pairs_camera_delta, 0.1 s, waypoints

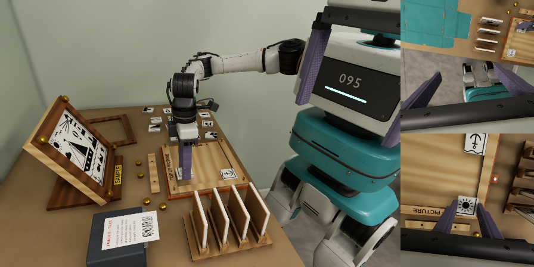R -47 109 709, -3 89 45, 24 45 -86, 47. L 212 -29 353, -5 84 53, -52 -48 71, 128. Base. Camera 1391, 5 -84 -53

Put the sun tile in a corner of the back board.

R: position x=+0 y=+4 z=+3 rotation rx=-0.3 ry=+0.8 rz=+0.2 grip=-6 | L: position x=+0 y=+0 z=+0 | base forward=+0 left=+0 turn_left=+0.0
